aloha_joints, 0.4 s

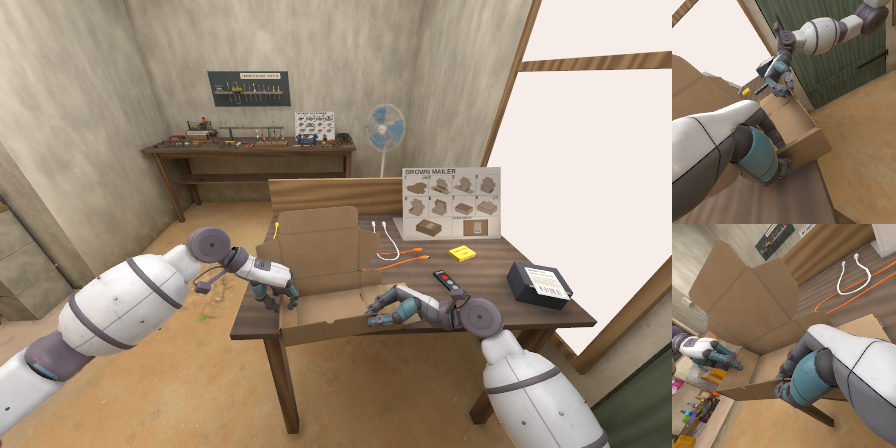R joints 35 28 -8 110 80 -63 34, 638 -94 876, -23 90 -37, 97 18 -15, 0, tips 21 44 153, 29 61 153, 7 64 154. L joints 67 46 -40 105 88 -73 -41, 669 149 880, 1 -10 -99, -17 98 -10, 3, tips 21 -46 152, 23 -83 154, 9 -56 79. Torso joints 436. Base. Head 0 31. Camera 226 0 1413, 85 0 -52, 0 -100 0
[1.177, 0.804, -0.701, 1.831, 1.535, -1.266, -0.716, 0.03, 0.021, -0.046, 0.152, 0.023, -0.083, 0.154, 0.009, -0.056, 0.079, 0.617, 0.492, -0.144, 1.923, 1.393, -1.102, 0.601, 0.00, 0.021, 0.044, 0.153, 0.029, 0.061, 0.153, 0.007, 0.064, 0.154, 0.436, 0.000, 0.000, 0.000, 0.000, 0.550]

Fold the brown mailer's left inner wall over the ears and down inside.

[1.228, 0.787, -0.751, 1.831, 1.469, -1.329, -0.663, 0.00, 0.021, -0.048, 0.151, 0.023, -0.080, 0.154, 0.009, -0.056, 0.079, 0.619, 0.492, -0.145, 1.923, 1.392, -1.103, 0.607, 0.00, 0.024, 0.068, 0.144, 0.029, 0.052, 0.149, 0.007, 0.051, 0.147, 0.436, 0.000, 0.000, 0.000, 0.000, 0.550]
